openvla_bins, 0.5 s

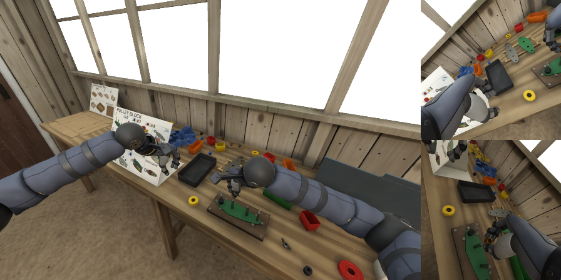R 85 187 563, 0 85 53, -15 -52 84, 8, tips 16 35 124, 24 58 125, 6 58 125, -10 43 56, -22 42 51. L -150 109 590, 0 85 53, -44 47 -76, 25, tips 15 -26 125, 24 -67 125, 7 -67 125, -10 -40 66, -22 -39 59. Base. Head 1 32. Camera 1417, 0 -85 -53

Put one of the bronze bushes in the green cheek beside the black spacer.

128 150 139 128 128 128 0 128 128 128 128 128 128 128 128 128 128 128 128 128 128 128 128 128 128 128 128 128 68 128 128 128 128 128 128 128 128 128 128 128 128 128 128 128 128 128 128 128 128
